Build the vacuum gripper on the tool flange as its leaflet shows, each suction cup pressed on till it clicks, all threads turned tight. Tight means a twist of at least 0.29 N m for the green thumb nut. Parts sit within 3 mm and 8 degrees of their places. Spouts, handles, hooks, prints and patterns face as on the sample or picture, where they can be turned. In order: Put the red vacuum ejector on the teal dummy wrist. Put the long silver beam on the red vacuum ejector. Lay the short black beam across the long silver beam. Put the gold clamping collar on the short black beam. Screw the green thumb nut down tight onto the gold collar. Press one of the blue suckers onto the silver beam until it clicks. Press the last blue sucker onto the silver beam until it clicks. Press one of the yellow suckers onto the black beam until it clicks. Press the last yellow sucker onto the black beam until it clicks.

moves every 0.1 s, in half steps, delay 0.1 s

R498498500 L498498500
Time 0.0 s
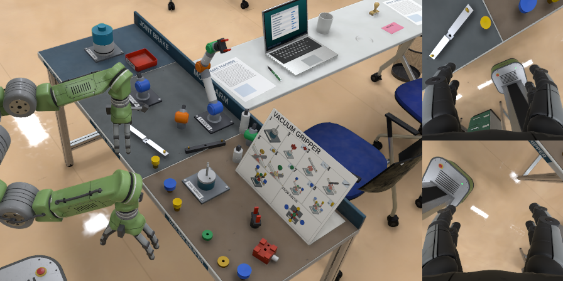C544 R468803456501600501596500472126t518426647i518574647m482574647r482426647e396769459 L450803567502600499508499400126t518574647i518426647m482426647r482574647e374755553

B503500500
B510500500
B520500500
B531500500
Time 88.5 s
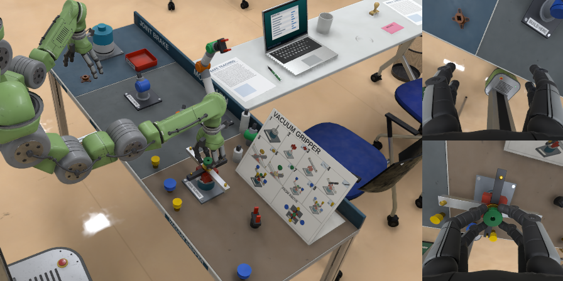C544 R525815554500600500571500429017t518484647i518517647m482517647r482483646e461753510 L398804662502600501588499452126t518574647i518426647m482426647r482574647e368760592

R497498497500606500500t500512495i500484493m500483493r500515494
R499496498500608500500t500513495i500483493m500483493r500516494
R497496497500608500500r500515494
R497496497500608498500
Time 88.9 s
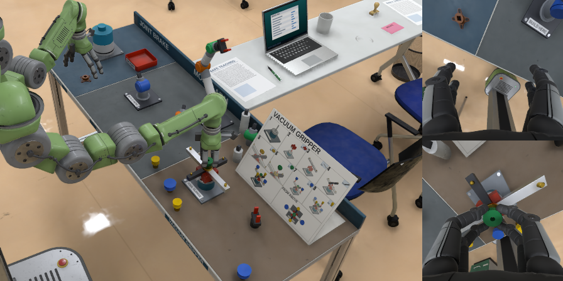C544 R525815554500600500490500400013t519486646i518514645m482514646r482486645e461757510 L398804662502600501588499452126t518574647i518426647m482426647r482574647e368760592

R499496498500608500500
R499496498500608500500
R499496498500608500500
R497496497500608500500
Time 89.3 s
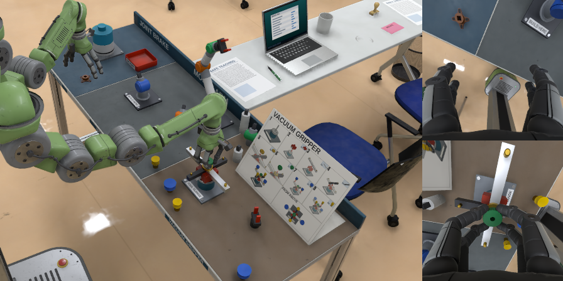C544 R525816554500600500428500430013t519486646i518514645m482514646r482486645e461759510 L398804662502600501588499452126t518574647i518426647m482426647r482574647e368760592

R497496497500608500500
R499496498500608500500
R499496498500608500500
R497496497500608500500
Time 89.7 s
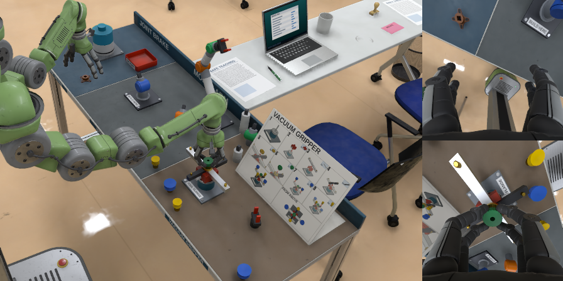C544 R525816554500600500400500502013t519486646i518514645m482514646r482486645e461761510 L398804662502600501588499452126t518574647i518426647m482426647r482574647e368760592

R497496497500610500500
R499496498500608500500
R497496497500608500500
R497494497500608498500
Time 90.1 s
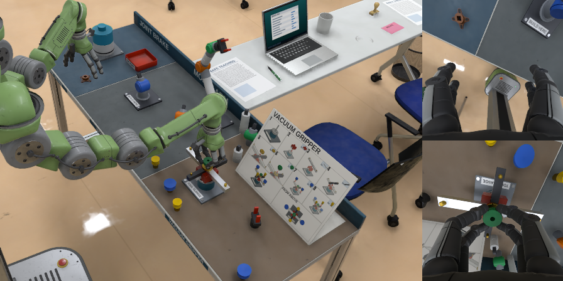C544 R525816554500600500432500573013t519486646i518514645m482514646r482486645e461763511 L398804662502600501588499452126t518574647i518426647m482426647r482574647e368760592

R497496497500608498500
R497496497502608500500
R497494497502610500500
R497494497500610500500
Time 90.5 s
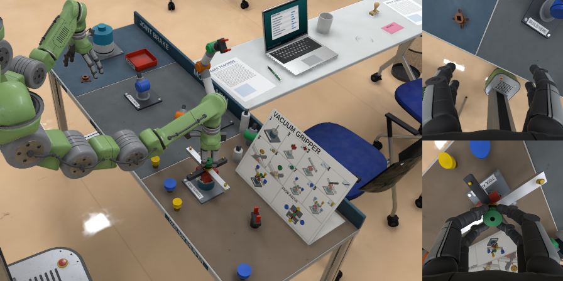C544 R525816554500600500506500600012t519486646i518514645m482514646r482486645e461764511 L398804662502600501588499452126t518574647i518426647m482426647r482574647e368760592

R497494497500608500500
R497494497502608500500
R497494497502608500500
R497494497500608500500
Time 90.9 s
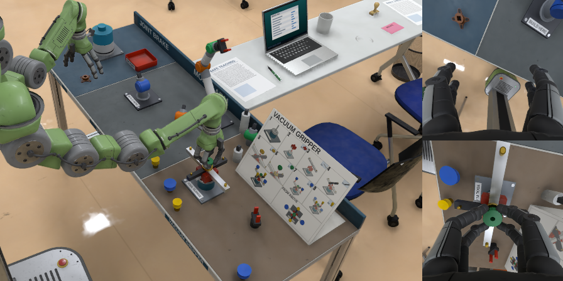C544 R525816554500600500582500558012t519486646i518514646m482514646r482486645e462765511 L398804662502600501588499452126t518574647i518426647m482426647r482574647e368760592

R497494497500608500500
R497494497500600498500
R497494497500564498500t499511495i501485493m501486494r501514494
R499494498500524500500
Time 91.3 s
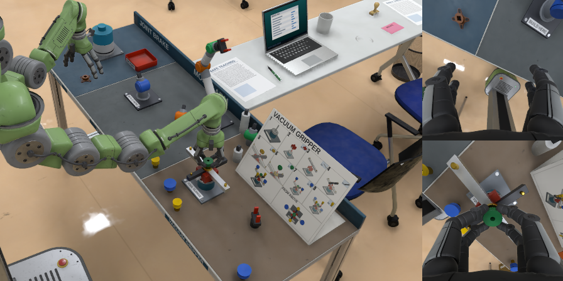C544 R525816554500600500600500498013t519486646i518514646m482514646r482486645e461766511 L398804662502600501588499452126t518574647i518426647m482426647r482574647e368760592

hold
Rt499509496i501487495m501488495r501511496
Rt500508497i501490496m501491496r501508497
Ri501490496r501509497
R497492497i501490496m501491496r501509496
R499490498i501490496m501491496r501509496
Rt499508496i501488495m501489496r501510496
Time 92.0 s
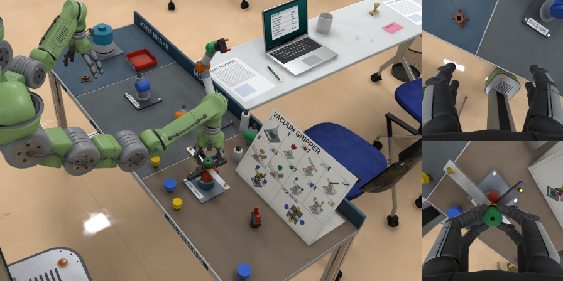C544 R525816554500600500600500493013t519486646i518515646m482515646r482485646e462765511 L398804662502600501588499452126t518574647i518426647m482426647r482574647e368760592

Rt499510495i501486494m501487495r501512495
Rt499511495i501484493m501485494r501514494
Rt499512495i501484493r501515494
R497498497i501484493m501485494r501515494
Ri501484493m501485494r501515494
R497496497
hold
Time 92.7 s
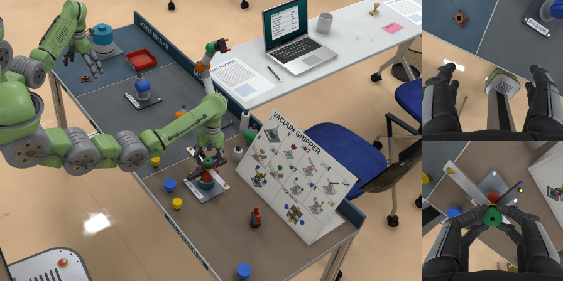C544 R525816554500600500600500493013t518486646i518514646m482514646r482486645e462765511 L398804662502600501588499452126t518574647i518426647m482426647r482574647e368760592

R497496497500498500500t500508497i501489496m501490496r501510496 L499498498
R497492497500490500500t500502499i500497499m500498499r500502499
R499490498500478500500t500499500i500501500m500501500r500499500
R499492498500458500500t500498500i500501500m500501500r500499500
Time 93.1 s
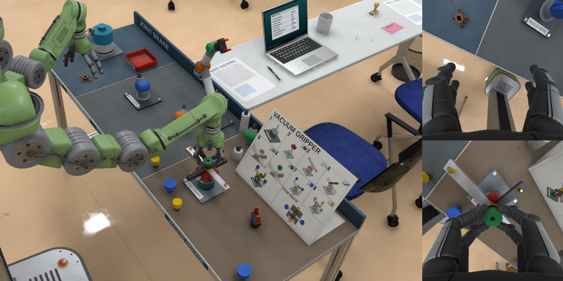C544 R525815554500600500600500496014t519486646i518515646m482515646r482485645e462765511 L398804662502600501588499452126t518574647i518426647m482426647r482574647e368760592

R499492498500438498500t500498500i500501500m500502500r500499500
R497496497500414500500t500498500i500502500m500502500r500499500
R497498495500398500500t500495500i500504500m500505500r500497500
R499500496500390500500t499494500i500505500m500506500r500495500
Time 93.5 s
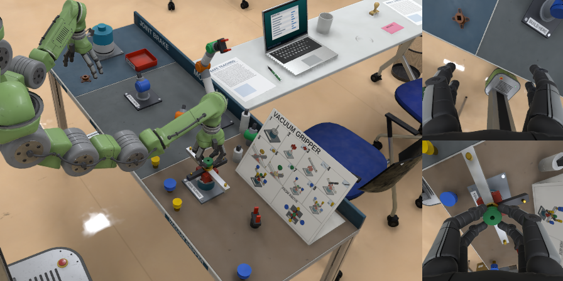C544 R525814554501600500587500548020t519482646i518518646m482518646r482482646e462765511 L398804662502600501588499452126t518574647i518426647m482426647r482574647e368760592

R499502498500390502500i500504500r500496500
R499498498500390502500t500498500m500502500r500498500
R497498497500390500500
R497498495500390500500
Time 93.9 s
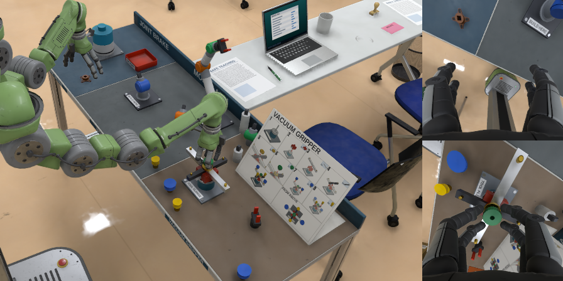C544 R525815554500600500534500594029t518477646i518522646m482522646r482478646e462764511 L398804662502600501588499452126t518574647i518426647m482426647r482574647e368760592

R497498497500388500500
R499498498500390500500
R499500498500390500500
R499498498500390500500
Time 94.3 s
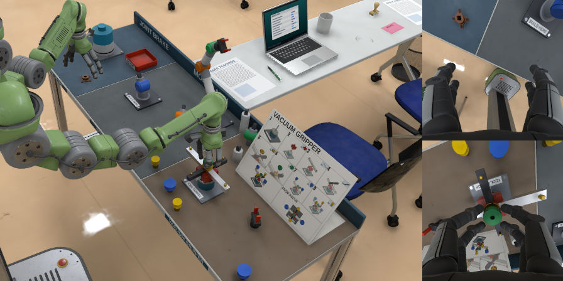C544 R525815554500600500455500589029t519477646i518522646m482522646r482478646e462763511 L398804662502600501588499452126t518574647i518426647m482426647r482574647e368760592

R499498496500390500500
R499498498500390500500
R499498498500390498500
R497498497500390498500
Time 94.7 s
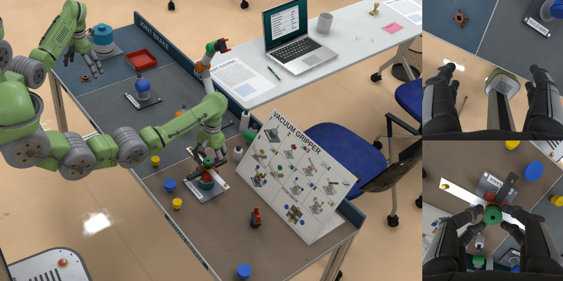C544 R525815554500600500404500529029t519477646i518522646m482522646r482478646e462761511 L398804662502600501588499452126t518574647i518426647m482426647r482574647e368760592

R497498495500390500500
R499498498500390500500
R499500498500390500500
R499498498500390500500
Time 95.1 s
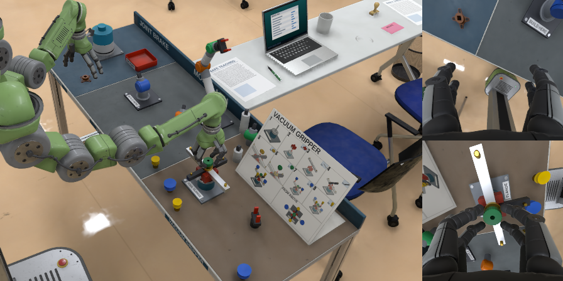C544 R525815554500600500413500450029t519477646i518522646m482522646r482478646e461759510 L398804662502600501588499452126t518574647i518426647m482426647r482574647e368760592

R499498498500390500500
R499498498500390500500
R497498497500390500500
R499498496500390500500
